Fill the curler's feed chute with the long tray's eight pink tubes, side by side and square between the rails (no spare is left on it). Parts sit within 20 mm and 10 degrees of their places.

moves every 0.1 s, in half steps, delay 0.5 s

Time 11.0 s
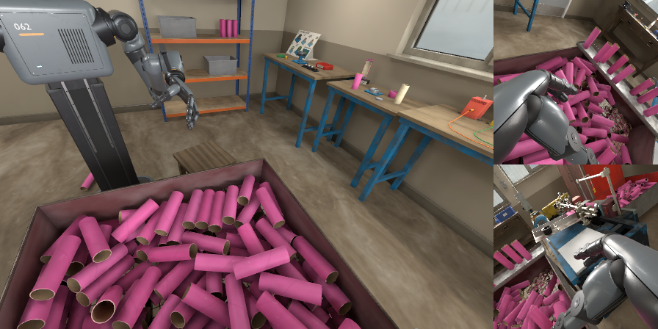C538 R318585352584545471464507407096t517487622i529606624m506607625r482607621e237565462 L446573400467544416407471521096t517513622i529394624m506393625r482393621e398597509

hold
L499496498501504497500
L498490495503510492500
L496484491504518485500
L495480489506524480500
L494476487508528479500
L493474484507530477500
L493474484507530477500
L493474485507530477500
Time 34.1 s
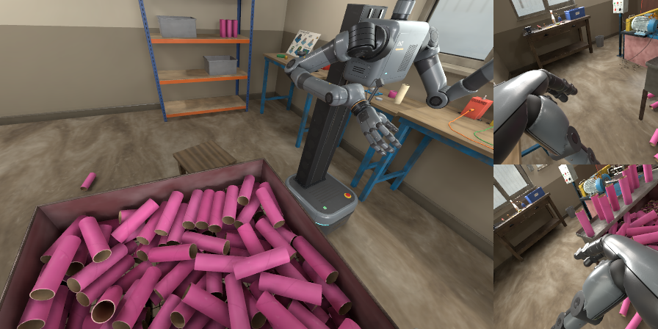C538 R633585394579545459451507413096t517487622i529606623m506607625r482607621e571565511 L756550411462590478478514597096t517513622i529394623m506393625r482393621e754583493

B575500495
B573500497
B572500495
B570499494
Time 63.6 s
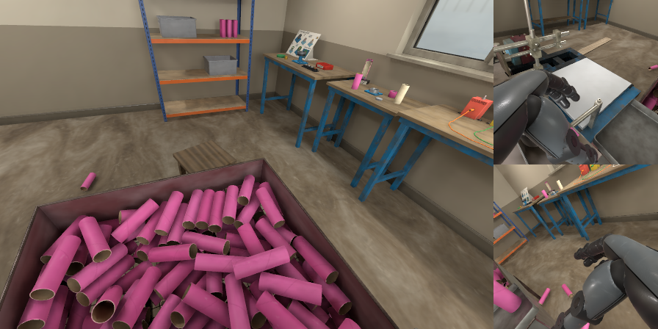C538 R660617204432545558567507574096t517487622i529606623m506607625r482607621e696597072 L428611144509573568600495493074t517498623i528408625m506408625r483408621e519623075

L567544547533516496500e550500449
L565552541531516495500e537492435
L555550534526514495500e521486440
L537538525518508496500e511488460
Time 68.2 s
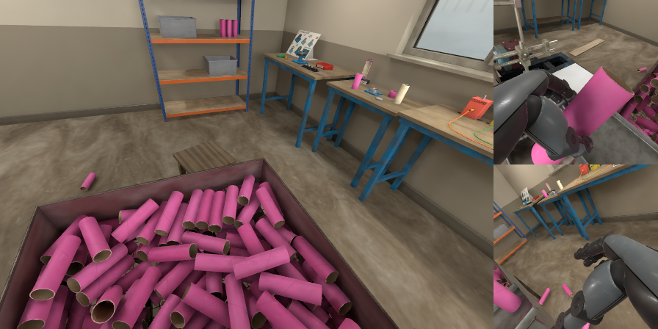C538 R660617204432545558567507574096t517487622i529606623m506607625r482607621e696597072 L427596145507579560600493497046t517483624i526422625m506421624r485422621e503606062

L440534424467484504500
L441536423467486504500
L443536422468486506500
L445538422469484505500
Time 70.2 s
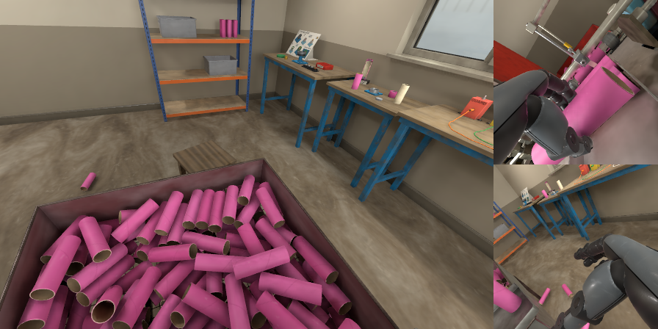C538 R660617204432545558567507574096t517487622i529606623m506607625r482607621e696597072 L375630073489594467590524536046t517483624i526422625m506421624r485422621e488586067

L500554500
L500560500
L502554499
L502544499t500488499i500506500m500504500
L502530499t500496500i500502500m500501500r500501500
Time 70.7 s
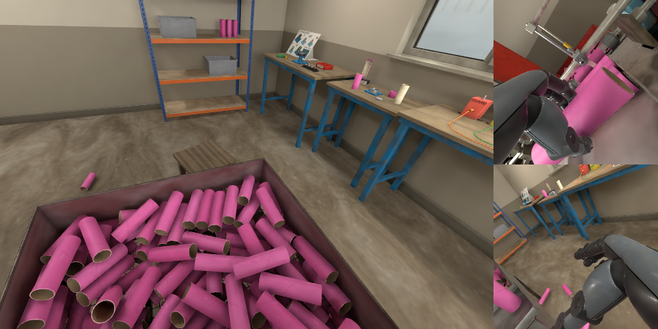C538 R660617204432545558567507574096t517487622i529606623m506607625r482607621e696597072 L375633073489594467590524536046t517483624i526422625m506421624r485422621e488588069

L501518502t500501500i500499500m500499500r500499500
L500508500t500501500i500499500m500499500r500498500
Lt500501500i500498500m500498500r500498500
Lt500502500i500498500m500498500r500498500
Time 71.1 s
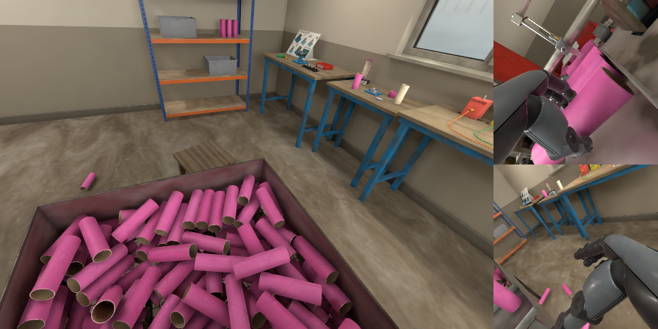C538 R660617204432545558567507574096t517487622i529606623m506607625r482607621e696597072 L375644073489593466590524536046t517484624i526422625m506421624r485422621e489592073

Lt500507500i501494500m500494500r499494500
Lt500510500i501494500m500494500
Lt500511500m500496500
Lt500511500i500499500m500500499
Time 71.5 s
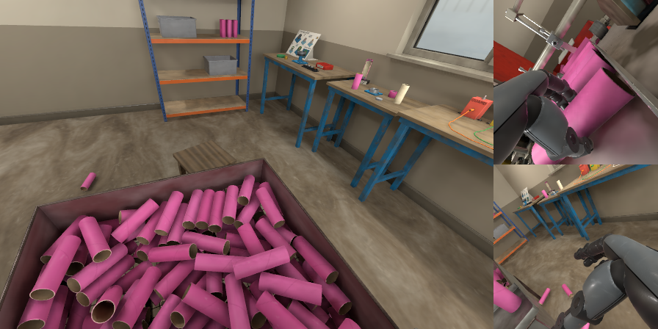C538 R660617204432545558567507574096t517487622i529606623m506607625r482607621e696597072 L375647073489593466590524536049t517485624i527420625m506419625r484420621e489592074

L502498504t501510499m500501500
L504484509t501510499i500501500
L507464515
L508438523t500499500
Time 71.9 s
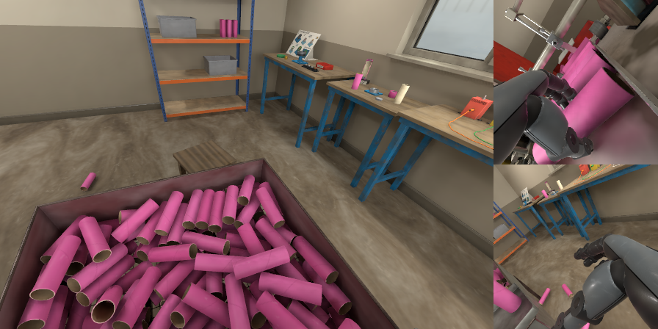C538 R660617204432545558567507574096t517487622i529606623m506607625r482607621e696597072 L375647073489593466590524536057t516487624i527414625m506413625r484415621e489592074

L513424534504502500500t500501501i501494500m500494500r499494500e500476465
L519424548511504500500
L529434564519508498500t500501500
L537444578523510498500
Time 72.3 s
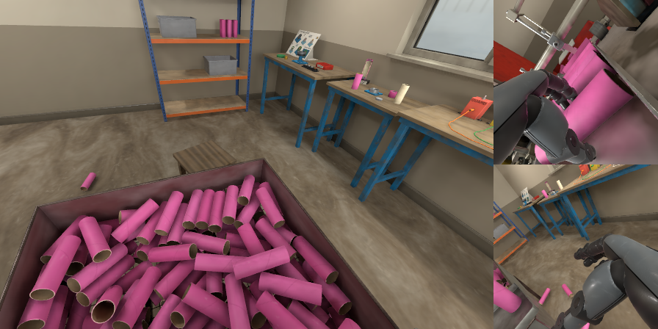C538 R660617204432545558567507574096t517487622i529606623m506607625r482607621e696597072 L375645074489593466590524536067t517498623i527414625m506414625r484414621e489592072

L545454585528510498500
L549462590530510498500
L554470590530512498500
L558478590532512499500e517524490
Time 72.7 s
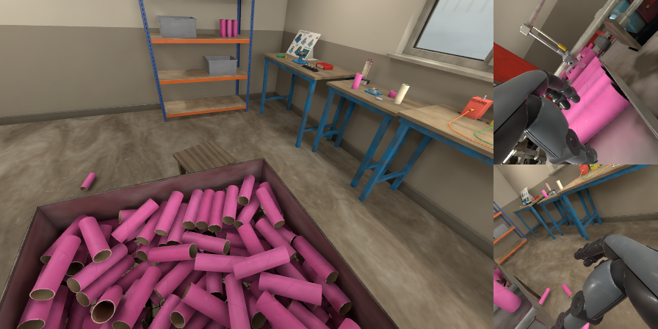C538 R660617204432545558567507574096t517487622i529606623m506607625r482607621e696597072 L379630083488595471591522535074t517499624i528409625m506409625r483409621e490588065

L562482588532512499500
L565484585532512499500
L567486586534514498500
L571488584534514498500
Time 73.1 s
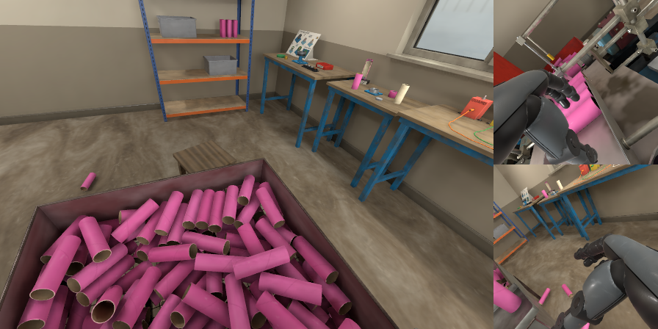C538 R660617204432545558567507573096t517487622i529606623m506607625r482607621e696597072 L389620102487599492594515531074t517498623i528408625m506408625r483408621e493592061

L573486579534514498500e529536500
L576486576534514498500e530534499
L577488575534514498500e536538501
L581488573534514498500e539540504
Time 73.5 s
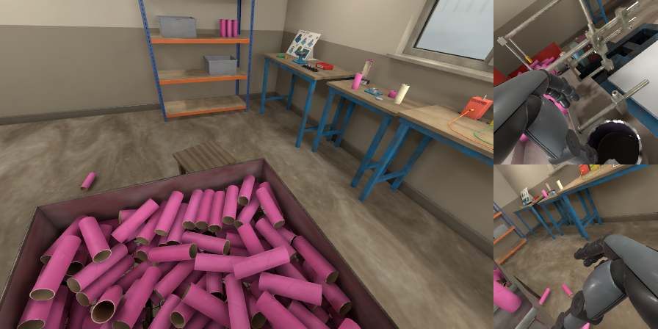C538 R660617204432545558567507573096t517487622i529606623m506607625r482607621e696597072 L403616121488598517596508525074t517498623i528408625m506408625r483408621e498599060

L584488570536514497500e544542504
L586492564536514497500e549542502
L586500560535514500500e557542501
L587510557535514500500e570542499
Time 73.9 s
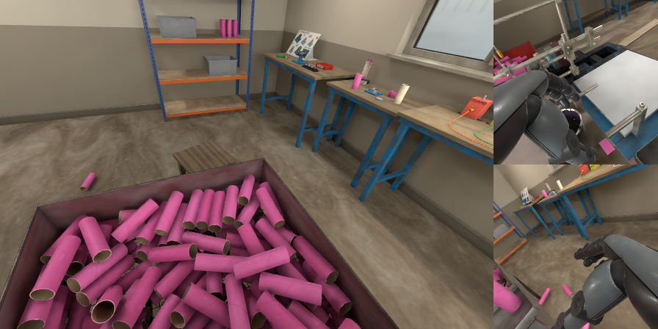C538 R660617204432545558567507573096t517487622i529606623m506607625r482607621e696597072 L419613139492591541599502516074t517498623i528408625m506408625r483408621e505607060

L591522556537514499500e581542499
L593528550537516499500
L593532546537516499500
L592532544537514499500
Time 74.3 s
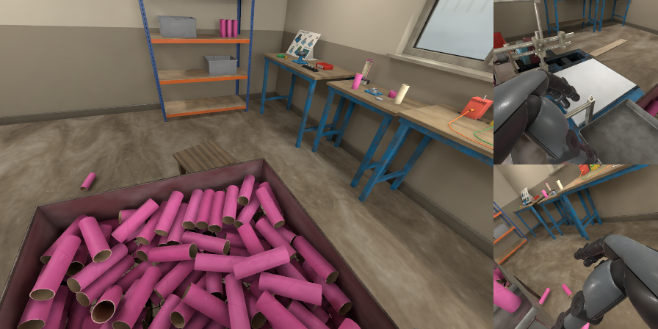C538 R660617204432545558567507574096t517487622i529606623m506607625r482607621e696597072 L438610154498577564600497506074t517498623i528408625m506408625r483408621e516616061

L591532540537514499500e586510487
L587530533534514498500e558492467
L575526525530512498500e533484461
L554520517522510499500e515484469
